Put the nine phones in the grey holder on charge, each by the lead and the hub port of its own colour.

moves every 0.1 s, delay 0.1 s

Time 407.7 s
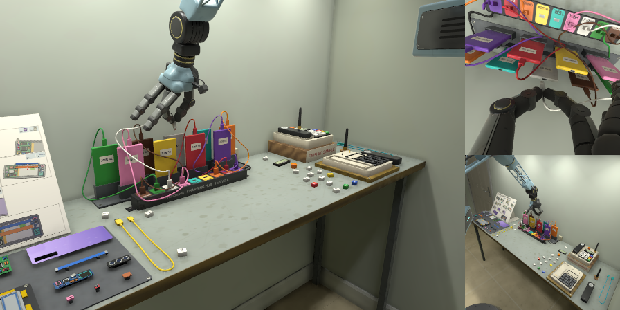C517 R457551514477593530434508425000t500489675i530624657m500511678r470626655e534411429

R501505501494512508500
R501504501494511508500
hold
R501500500499502502500
hold
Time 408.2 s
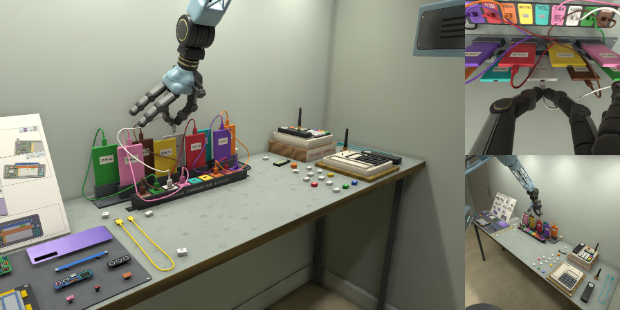C517 R456553514471592527422494437000t500489675i530624657m500511678r470626655e536411433

hold
hold
R500502500
R500504500
R500504501
R499503501
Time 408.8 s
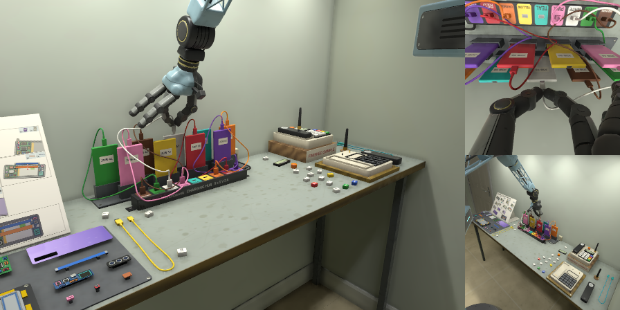C517 R456554514471592527422494437000t500489675i530624657m500511678r470626655e536411434

R500502500
R500503500
R501504500
R501504500
R501504499t500500499m500496499
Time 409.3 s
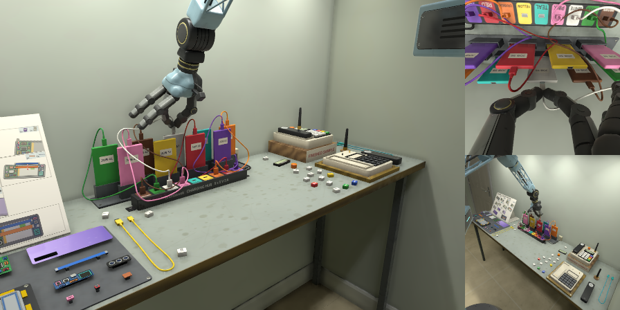C517 R456555514471592527422494437000t500489675i530624657m500511677r470626655e536412434

Rm500493498
R500503500500500500500t500501499
hold
Rt500504500m500493498
Rt500506499
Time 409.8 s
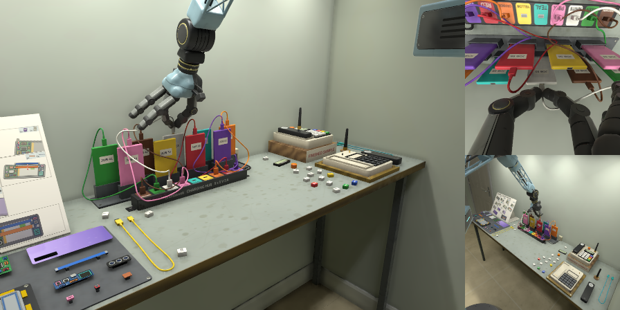C517 R456555514471592527422494437000t500488675i530624657m500510677r470626655e536412434

hold
R499503503496500496500
R498503504492500494500
R498503504494500495500
R500504502
